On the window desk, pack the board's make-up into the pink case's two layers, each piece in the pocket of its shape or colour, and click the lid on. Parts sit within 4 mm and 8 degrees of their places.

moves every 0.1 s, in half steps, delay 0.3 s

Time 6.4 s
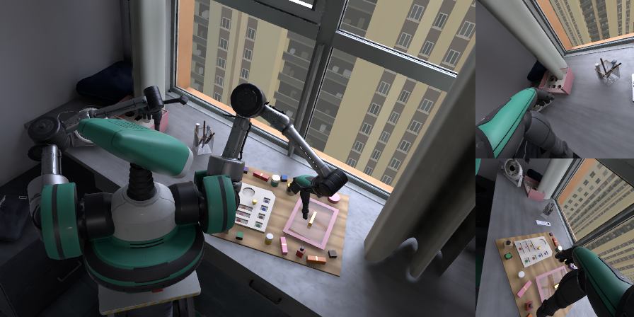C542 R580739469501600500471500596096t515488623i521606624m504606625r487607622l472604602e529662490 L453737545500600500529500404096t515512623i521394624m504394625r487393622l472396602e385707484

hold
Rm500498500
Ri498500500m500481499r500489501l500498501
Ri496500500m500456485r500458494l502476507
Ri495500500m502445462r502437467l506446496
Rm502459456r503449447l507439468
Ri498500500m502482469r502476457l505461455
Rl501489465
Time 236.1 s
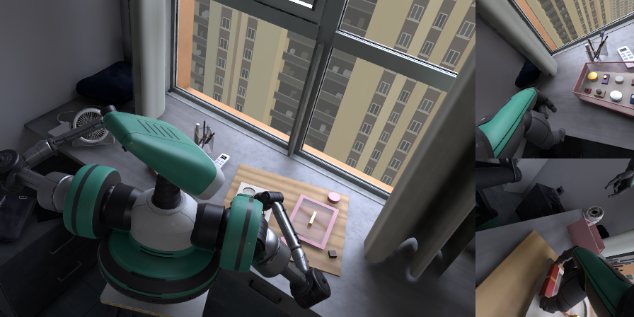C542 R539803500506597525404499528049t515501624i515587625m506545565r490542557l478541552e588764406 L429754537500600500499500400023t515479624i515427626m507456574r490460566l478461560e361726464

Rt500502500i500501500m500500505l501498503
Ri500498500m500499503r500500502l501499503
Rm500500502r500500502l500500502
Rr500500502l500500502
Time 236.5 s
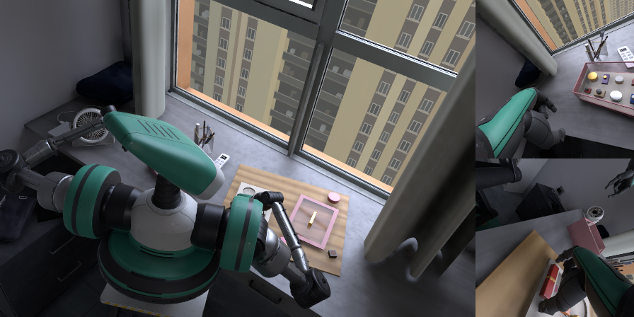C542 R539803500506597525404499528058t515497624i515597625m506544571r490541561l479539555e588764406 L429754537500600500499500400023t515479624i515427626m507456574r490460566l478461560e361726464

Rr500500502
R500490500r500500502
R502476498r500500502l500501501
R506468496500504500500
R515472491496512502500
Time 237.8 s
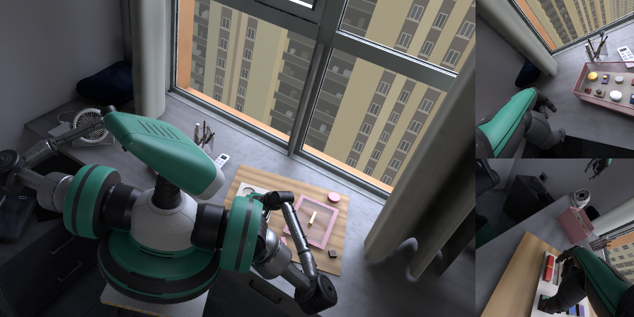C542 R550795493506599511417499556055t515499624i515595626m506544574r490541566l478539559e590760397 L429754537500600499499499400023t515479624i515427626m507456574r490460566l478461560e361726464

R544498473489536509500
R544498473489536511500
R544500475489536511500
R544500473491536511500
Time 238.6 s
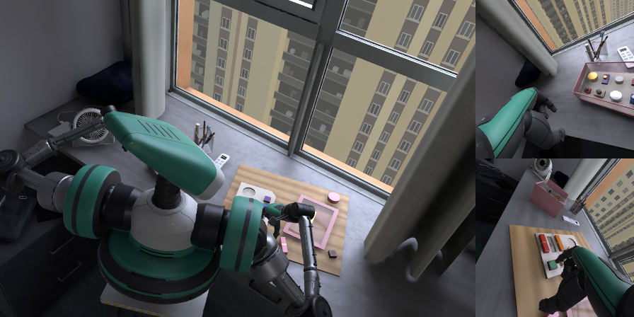C542 R567794482492600497455499589055t515499624i515595626m506544574r490541566l478539559e582761381 L429754537500600499499499400023t515479624i515427626m507456574r490460566l478461560e360726464

R542506475495534514500
R540510477497532514500
R534512481497526510500
R525516484497520508500
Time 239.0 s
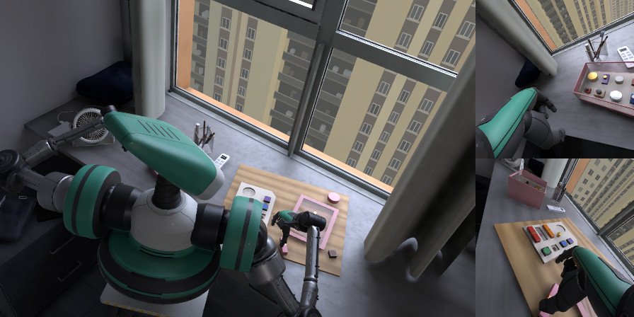C542 R576795476481598496479499598055t515499624i515595626m506544574r490541566l478539559e575762375 L429754537500600500499500400023t515479624i515427626m507456574r490460566l478461560e361726464

R517512489500512504500
R506508494
hold
hold
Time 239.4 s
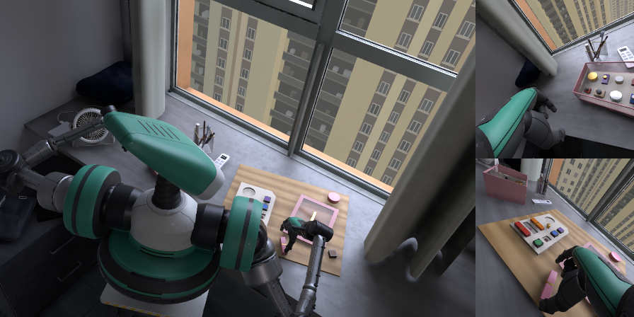C542 R581798473474597499494500600055t515499624i515595626m506544574r490541566l478539559e571764372 L429754537500600500499500400023t515479624i515427626m507456574r490460566l478461560e361726464

hold
R504512500
R506524502498500500500
R504532502
R502528500
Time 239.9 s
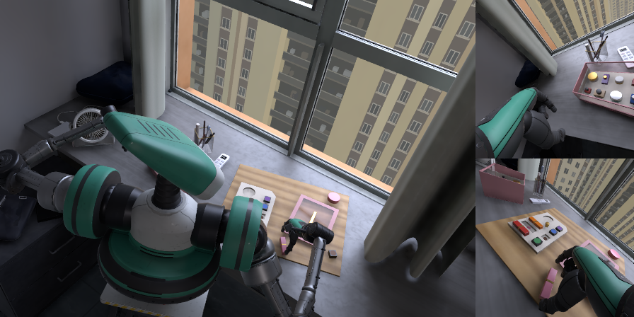C542 R581798473475597499494500600055t515499624i515595626m506544574r490541566l478539559e570764372 L429754537500600500499500400023t515479624i515427626m507456574r490460566l478461560e361726464

R500518500
R500506500
R500500500
hold
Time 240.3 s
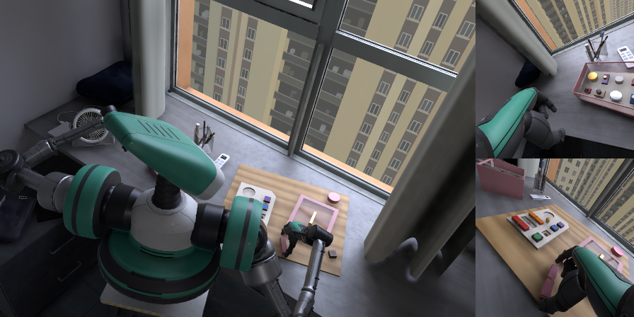C542 R582804473474597498494501600055t515499624i515595626m506544574r490541566l478539559e570764372 L429754537500600500499500400023t515479624i515427626m507456574r490460566l478461560e361726464

hold
Rt500506500i500496500
hold
Rt500506500i500496500
Rt500505500i500496500
Rt500505500i500496500
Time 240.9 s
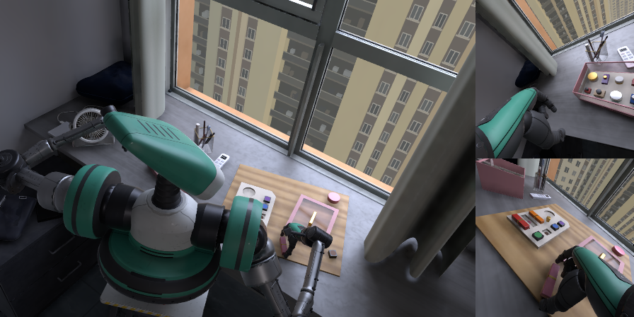C542 R582804473475597498494501600051t515502624i515592626m506544574r490541566l478539559e570764372 L429754537500600500499500400023t515479624i515427626m507456574r490460566l478461560e361726464

Rt500505500i500496500
Rt500503500i500498500
Rt500507500i501493500m500500498r500500498l501500498
Rm500500497r500500497
Rt500508500i500492500m500500497l501500497
Rt500509500m500500497r500500497
Rt501509500m500500497r500500497l500500498
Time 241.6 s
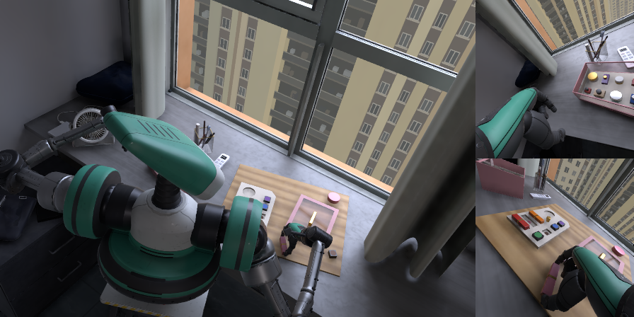C542 R582804473475597498494501600044t515507624i515588625m506544573r490541565l479539558e570764372 L429754537500600500499500400023t515479624i515427626m507456574r490460566l478461560e361726464

Rm500500497l500500498
Rm500500497r500500497l500501498
hold
Rm500500497r500501498l500501498
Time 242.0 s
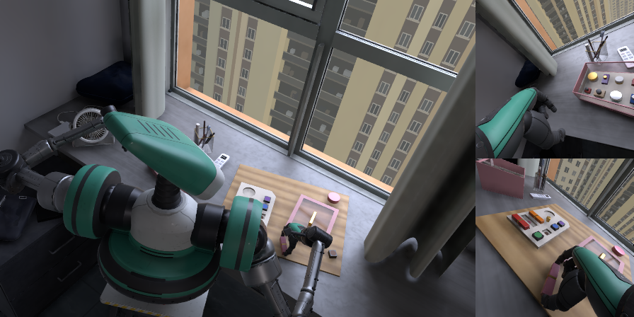C542 R582804473475597498494501600043t515507624i514588625m506544568r490541561l479539555e570764372 L429754537500600500499500400023t515479624i515427626m507456574r490460566l478461560e361726464

R500490500
R500476500
R498464502500498500500t500508500m500501499r500501499l500501499
R491462507500492500500
R483468515502484498500
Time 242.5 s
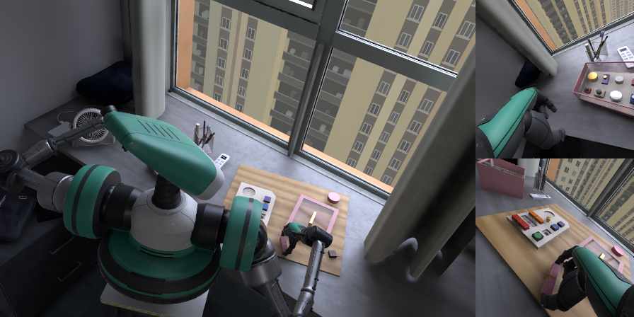C542 R582802473475597498494500600043t515507624i514588625m506544565r490541558l478541553e570764372 L429754537500600500499500400023t515479624i515427626m507456574r490460566l478461560e361726464

R472476524502476496500
R463482531502470496500
R459486537502464496500
R457488537504462494500
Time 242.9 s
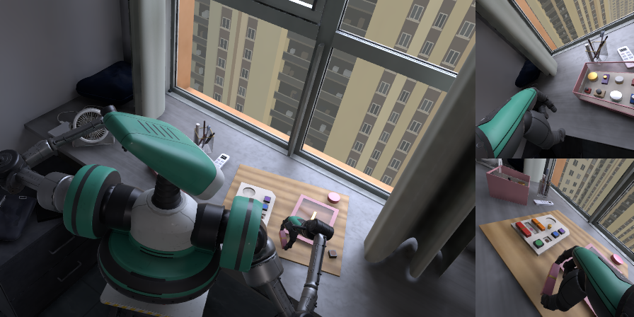C542 R579796476476597497484500599044t515507624i514588625m506545564r490542558l478542552e575763375 L429754537500600500499500400023t515479624i515427626m507456574r490460566l478461560e361726464

R455492537504462494500
R455494537506462494500
R455494539506462496500
R455494539506462496500
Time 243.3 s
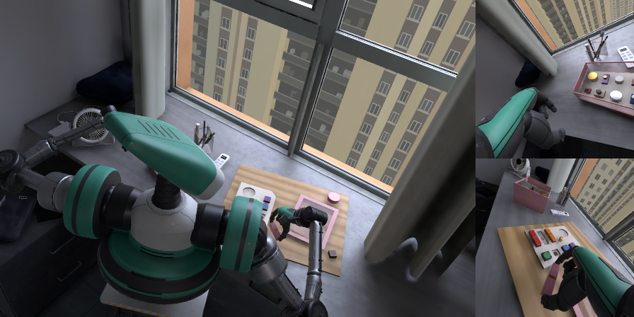C542 R571794483482598493460499592044t515507624i514588625m506545564r490542558l478542552e583761384 L429754537500600500499500400023t515479624i515427626m507456574r490460566l478461560e361726464

R457496537506462496500
R457498537508462497500
R457500537508462497500
R457500537508462497500
